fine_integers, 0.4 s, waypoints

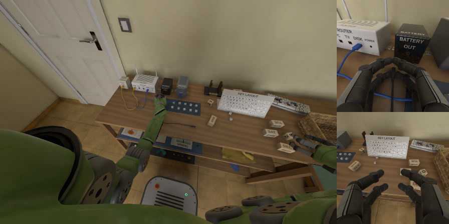R 427 -500 234, 79 11 -60, 13 -99 0, 36, tips 18 -26 147, 18 26 147, -18 20 147, -18 -19 147. L 732 232 27, 89 26 -37, 28 -96 0, 0, tips 18 5 146, 18 -8 146, -18 -11 147, -18 13 147. Base. Camera 104 16 703, 58 14 -80, 23 -97 0
42712,-49970,23362,-27533,-1873,-13742,3627,1842,-2648,14676,1842,2579,14689,-1842,1965,14710,-1842,-1921,14691,73168,23228,2710,-24560,-3554,-16600,0,1843,523,14584,1842,-776,14610,-1842,-1058,14660,-1842,1310,14709,0,0,0

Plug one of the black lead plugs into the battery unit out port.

42804,-49919,23383,-27534,-1873,-13734,3621,1842,-2654,14674,1842,2585,14684,-1842,1985,14666,-1842,-1915,14696,73192,23288,2458,-24576,-3538,-16565,1520,1843,1850,14678,1842,-1781,14707,-1842,-1771,14659,-1842,1701,14701,10,17,5
